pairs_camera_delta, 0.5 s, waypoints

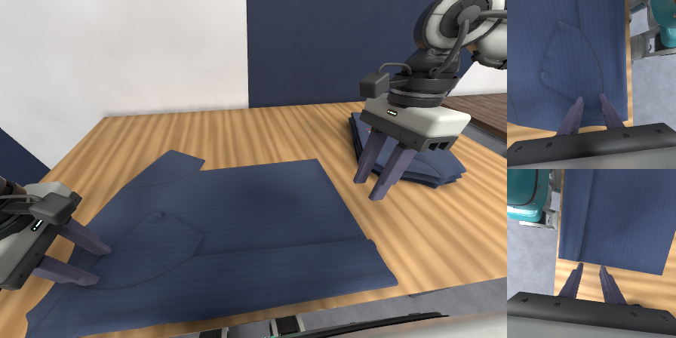R 238 34 350, 2 81 59, -13 -58 80, 40. L -302 181 322, -1 71 70, 15 70 -70, 40. Base. Head -8 45. Camera 408, 0 -71 -71

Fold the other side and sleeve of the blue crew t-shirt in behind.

R: position x=-9 y=-37 z=+66 rotation rx=+3.6 ry=-0.2 rz=+0.1 | L: position x=+59 y=-31 z=+74 rotation rx=+0.1 ry=+0.1 rz=+0.0 | base forward=+0 left=+0 turn_left=+0.0
